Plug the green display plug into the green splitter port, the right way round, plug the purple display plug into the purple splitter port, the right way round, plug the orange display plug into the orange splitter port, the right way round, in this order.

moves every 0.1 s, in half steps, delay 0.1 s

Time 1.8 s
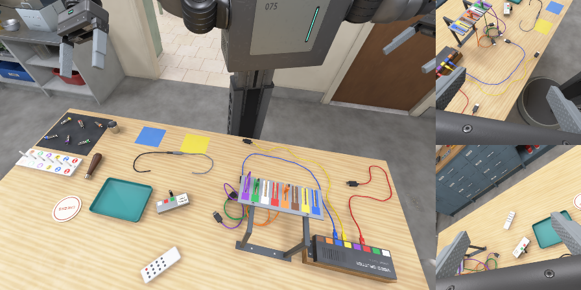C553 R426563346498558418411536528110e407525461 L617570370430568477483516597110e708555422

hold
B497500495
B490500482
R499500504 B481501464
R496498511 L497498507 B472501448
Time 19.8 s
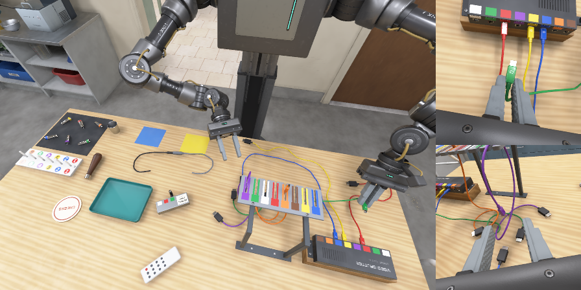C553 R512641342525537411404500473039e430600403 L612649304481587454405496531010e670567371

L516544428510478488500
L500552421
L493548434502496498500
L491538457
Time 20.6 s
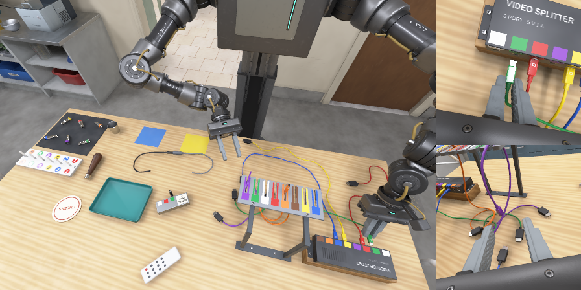C553 R512641342525537411404500473039e430600403 L612662287491590457402500521010e653573361

hold
hold
hold
hold
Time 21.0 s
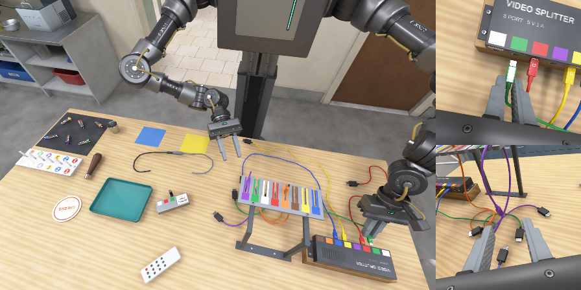C553 R512641342525537411404500473039e430600403 L612662287491590457402500521010e653573361

hold
R502500500
hold
hold
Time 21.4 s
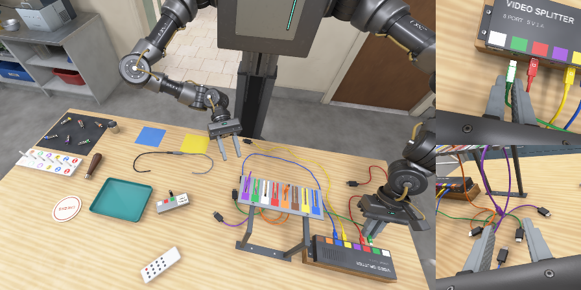C553 R512641342525537411404500473039e430600403 L612662287491590457402500521010e653573361

hold
L498496498
L497492496
L499492494
L499496494
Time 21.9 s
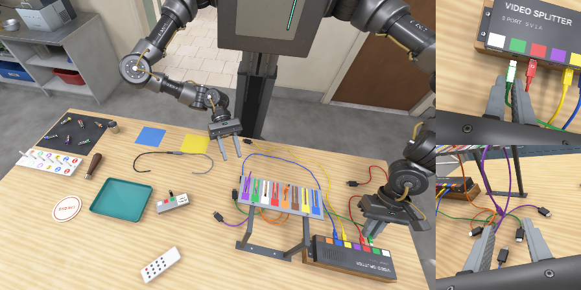C553 R512641342525537411404500473039e430600403 L612661286490590457402500521010e653572360

L499500494
L499500492
L499500492
L496498490
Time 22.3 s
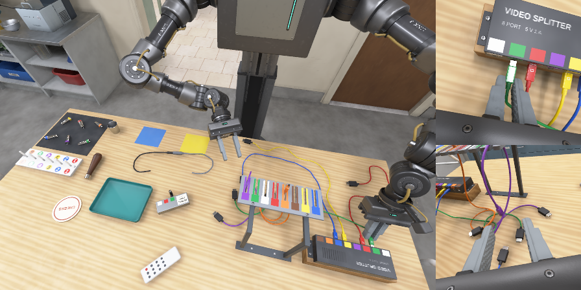C553 R512641342525537411404500473039e430600403 L612661285490590457402500521010e652572360

L496500487
L495500483
L496500478
L496500478
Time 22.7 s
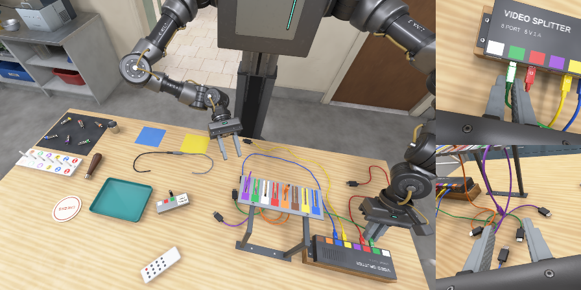C553 R512640342525537411404500473039e430600403 L612661284491590458402500521010e650573359

L496500476
hold
L497500482
hold
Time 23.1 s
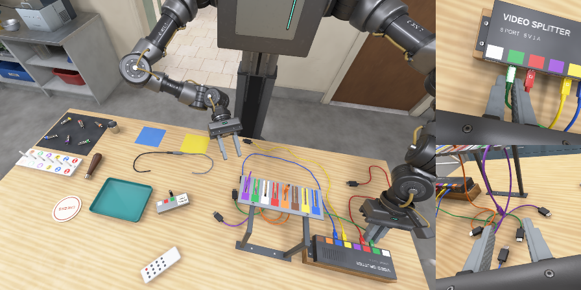C553 R512640342525537411404500473039e430600403 L612661283491591459402500522010e649573358

R499502496 L498500488
L499500496
L500500500
L500498502
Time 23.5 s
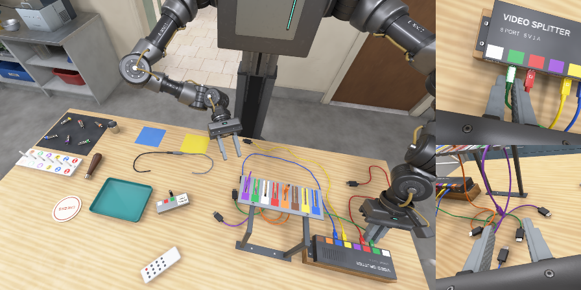C553 R512641342525537411404500473039e430600403 L612661283491590458402500521010e650573359

L498498502498500500500
hold
L498498502
hold
hold
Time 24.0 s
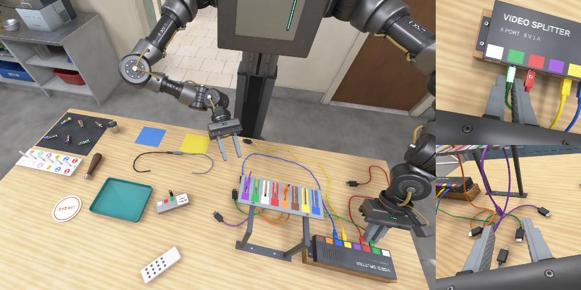C553 R512641342525537411404500473039e430600403 L612661283491590457402500521010e651573359

L498498500
L498500500500500500510
L498500498500500500504
hold
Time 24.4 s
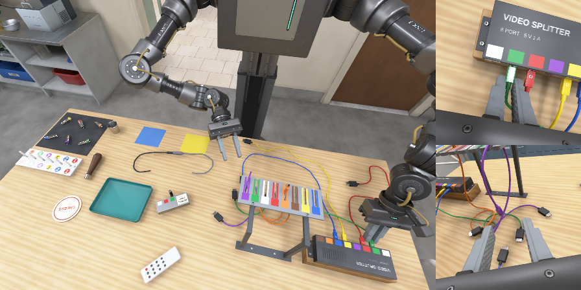C553 R512641342525537411404500473039e430600403 L612661283491590457402500521010e650573359

hold
L500498500
hold
L502496502
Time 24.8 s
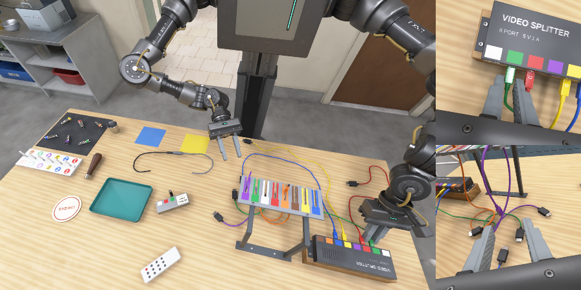C553 R512641342525537411404500473039e430600403 L611661283491590457402500521014e650573359

L502488510
L506476521
L510462547507496505500
L512456571514490512500
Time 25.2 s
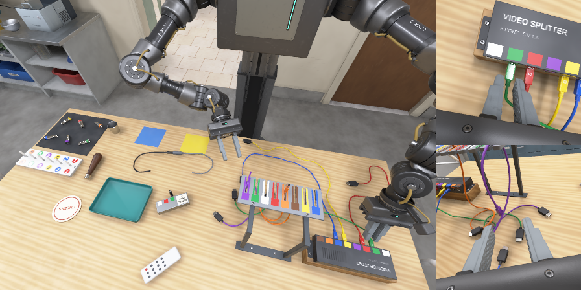C553 R512641342525537411404500473039e430600403 L612659285491590457402500521014e652571360

L511458587523484516500e556468531
L506466592530482519500e545472527
L492478583532480521500
L475486567532480521503
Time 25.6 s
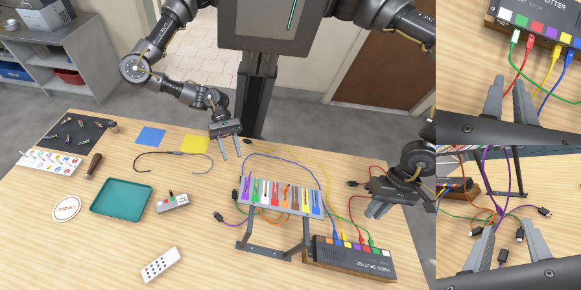C553 R512640342525537411404500473039e430600403 L614651300485593467401489511014e663566365

L458494552532480521500
L448496541534480522500
L443498534532480523500
L443498532532482523500
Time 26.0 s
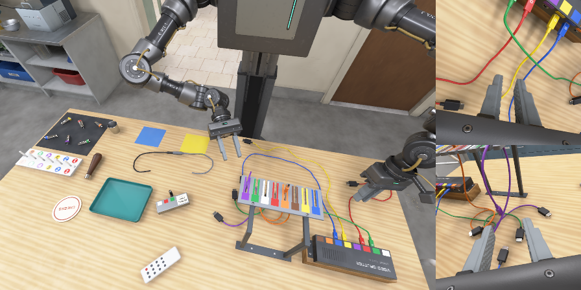C553 R512641342525537411404500473039e430600403 L607649311475596485404474494017e663566366

L443500532530482521500
L440498531532480521503
L442498530530480521500
L440496531530480521500
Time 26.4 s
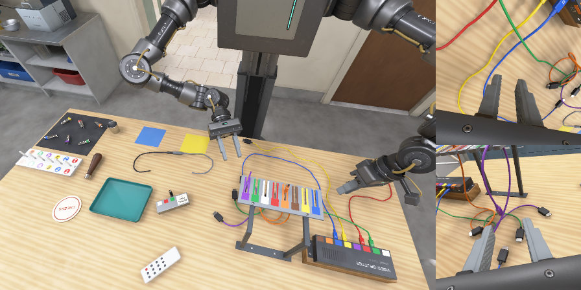C553 R512641342525537411404500473039e430600403 L596648317462593500410463475020e659569363

L442498530530480521500
L440494529532480523500
L442496528530482523500
L442496530530482521504
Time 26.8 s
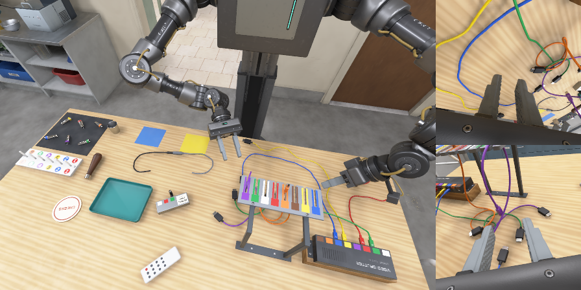C553 R512641342525537411404500473039e430600403 L583648323446583514423458453020e655575362

L442494528530480521500
L440492529530480521505
L442494528530480521500
L442494528530480523500e497540507
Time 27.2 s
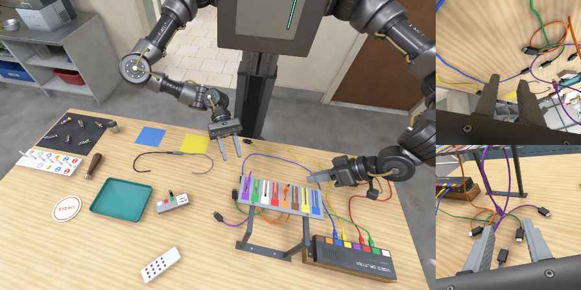C553 R512641342525537411404500473039e430600403 L571647329433571522436459435025e654582363

L444494526530480523500e497542509
L444494526530480521500e498544514
L442494526530480521500
L442492526530480523503
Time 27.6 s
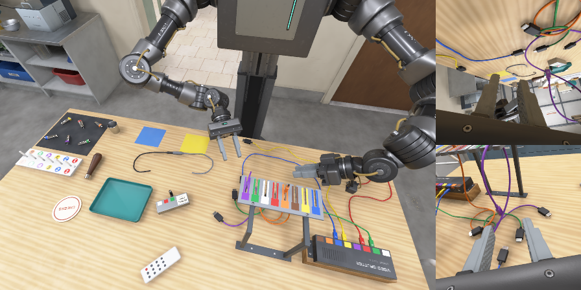C553 R512641342525537411404500473039e430600403 L562646333422558525449465421025e653588365

L444492526530480523500
L443492524530480521504
L443494524530480521500
L445494522530480521500
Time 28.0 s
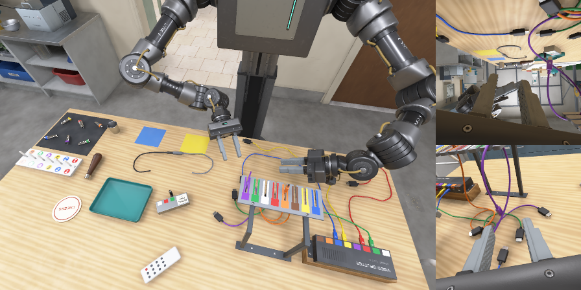C553 R512641342525537411404500473039e430600403 L549644338411539523467478408029e652601370

L455494520525484518500
L468494514519488513500
L483496507510494508500
hold
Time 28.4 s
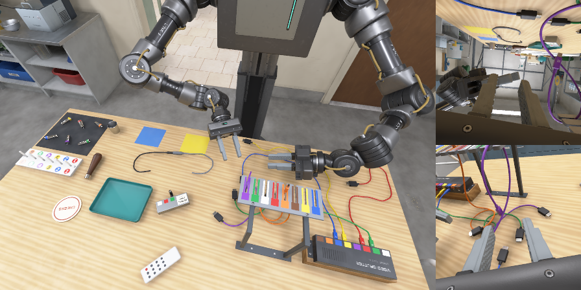C553 R512641342525537411404500473039e430600403 L541643341405526519477489403029e650608374

hold
hold
L492504489
L484508476
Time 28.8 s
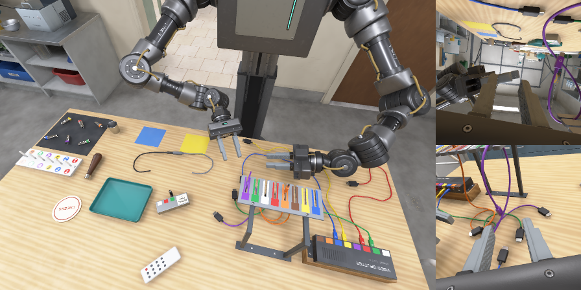C553 R512641342525537411404500473039e430600403 L540643341405524519478490403029e650610375

L472512458498498502500
L466516447
L463518439498498502500
L461516440498498502500
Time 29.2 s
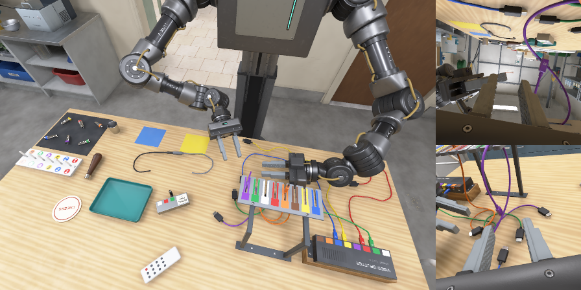C553 R512641342525537411404500473039e430600403 L535645333404523518479489403029e643609371

L460516446
L458516457500498502500
L457514475
L460510491
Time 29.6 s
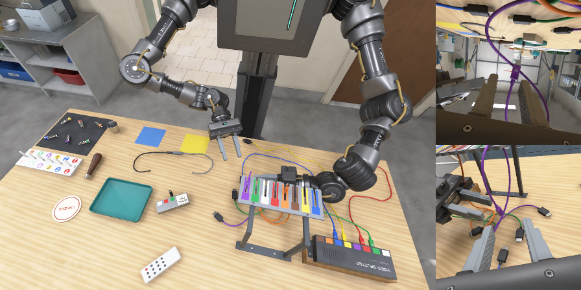C553 R512641342525537411404500473039e430600403 L527649323404521517480489403029e628607364

L468508502
L476506502
hold
hold
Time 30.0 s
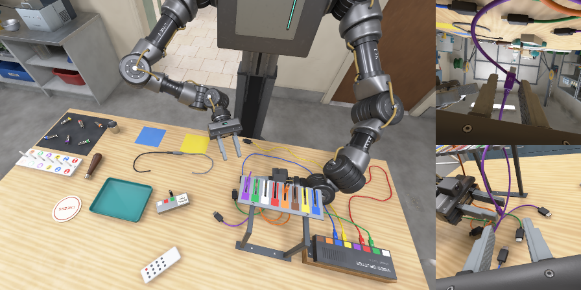C553 R512641342525537411404500473039e430600403 L521650323404521517480489403029e621608363

hold
L500498502500500500471
hold
hold
L500500500
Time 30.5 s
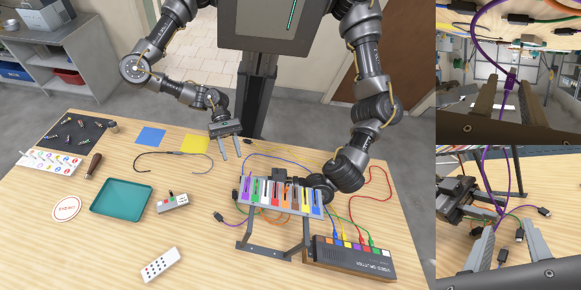C553 R512641342525537411404500473039e430600403 L521650323404521517481489403026e621608363

hold
hold
hold
hold
L507494517
